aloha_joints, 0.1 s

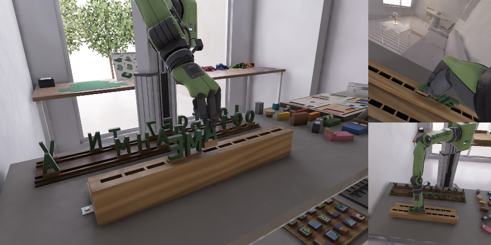R joints -58 114 65 13 145, 497 -623 152, 9 16 -98, 86 -51 -1, 2, tips 15 33 124, 16 57 126, 6 44 72, -10 40 64. Torso joints 707. Base. Camera 699 -1086 321, -48 82 -32, 87 50 -3
[-1.014, 1.991, 1.139, 0.232, 2.532, 0.03, 0.015, 0.033, 0.124, 0.016, 0.057, 0.126, 0.006, 0.044, 0.072, -0.010, 0.040, 0.064, 0.707, 0.000, 0.000, 0.000]

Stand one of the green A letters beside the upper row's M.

[-1.019, 1.995, 1.139, 0.225, 2.543, 0.00, 0.015, 0.036, 0.125, 0.016, 0.054, 0.126, 0.006, 0.043, 0.072, -0.010, 0.040, 0.064, 0.707, 0.000, 0.000, 0.000]
